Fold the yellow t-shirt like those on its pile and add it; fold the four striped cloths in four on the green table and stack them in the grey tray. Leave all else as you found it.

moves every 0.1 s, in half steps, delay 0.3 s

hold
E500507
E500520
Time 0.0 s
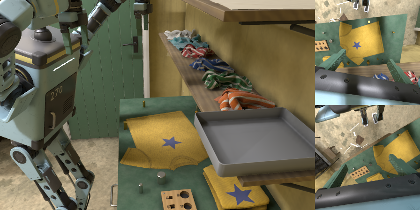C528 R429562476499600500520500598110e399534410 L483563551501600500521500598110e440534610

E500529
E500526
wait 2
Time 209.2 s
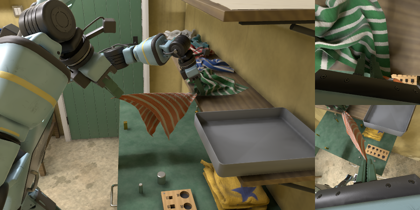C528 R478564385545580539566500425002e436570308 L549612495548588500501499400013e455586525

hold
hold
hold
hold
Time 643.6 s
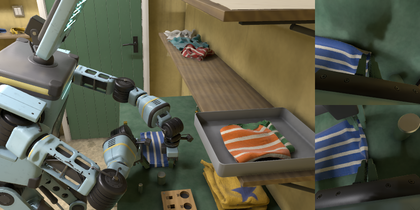C528 R490698473547588511507509401005e463646390 L516698476499600506506506400009e461624522

R500478504494500501500 L500480502496500500500
R500472504492500499500 L500474502494500499500
R499466506490500499500 L499466506492500499500
R499462510486500501500 L499460510490500499500
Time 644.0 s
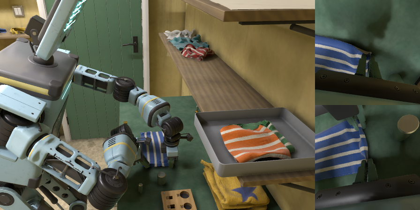C528 R490696473546588510507508401005e464645391 L516697476500600505507505400009e461623524

R501460514484500500500e528462541 L499460514488500501500
R501462514484500498500e532448544 L498462516484500500500
R501468514486500499500e528448541 L500468516486500499500
R499476512488500501500e522452537 L501474514488500499500
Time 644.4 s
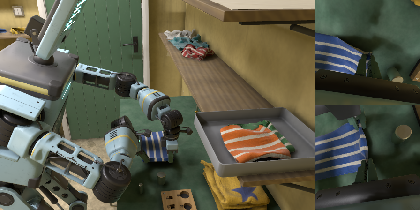C528 R490689475547588503507500400005e467642396 L516690477501600499507499400009e463620532

R499482510490500501500e517462530 L499482510492500501500
R499486506494500499500e510474521 L499488508494500501500
Re505486511
L500498502
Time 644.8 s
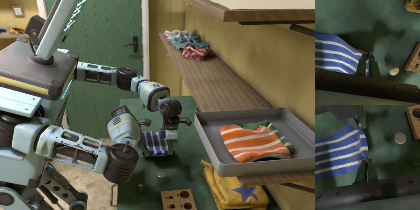C528 R490682478547588494507489401005e473631404 L516682480501599489507489401009e463617542

R500502500
L500500500
R500500502498500500500
hold
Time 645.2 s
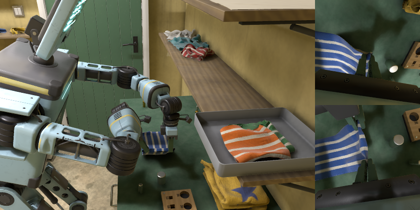C528 R490680479547588491507486401005e474627407 L516681482501599486507486401009e463617545

R500500500
hold
hold
hold
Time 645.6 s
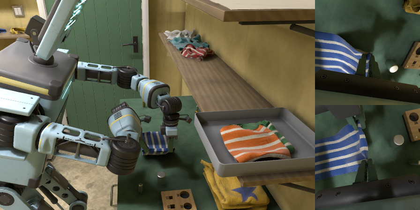C528 R490680479547588491507486401005e474627408 L516681482501599486507486401009e463617545

B500501500
B500505500
B500510500
B500516500
B500522501
B500527501
B500530501
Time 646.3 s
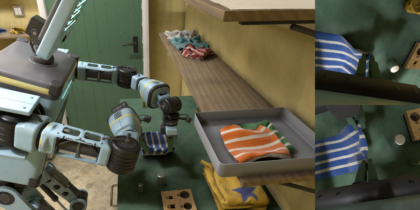C528 R490680480547588491507486401005e474627409 L516681483501599486507486401009e463617547

B500532500
B500534500
B500535501
B500535501
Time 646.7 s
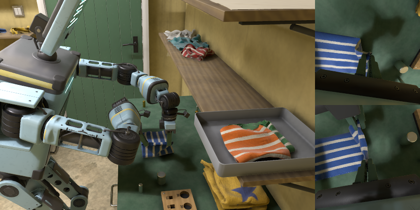C528 R489680492547588491507486401005e473627421 L514681495501599486507486401009e461617558

B500534501
B500532501
B500529500
B500525500
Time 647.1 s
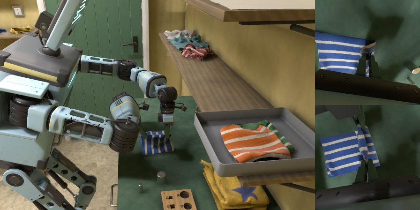C528 R487680508547588491508486401005e471627436 L513681511501599486508486401009e460617574

B500521500
B500516501
B500510501
B500505500
